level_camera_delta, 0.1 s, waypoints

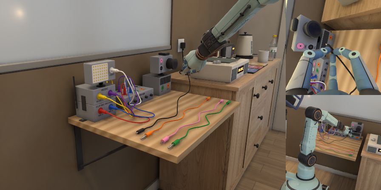R 206 204 1124, -28 60 75, 30 79 -53, 8, tips 0 -17 147, 9 3 143, -9 4 144. Base. Camera 348, 0 28 96, 100 0 0

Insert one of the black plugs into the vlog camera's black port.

R471485510502466487492i494498497m506500497 B500500500
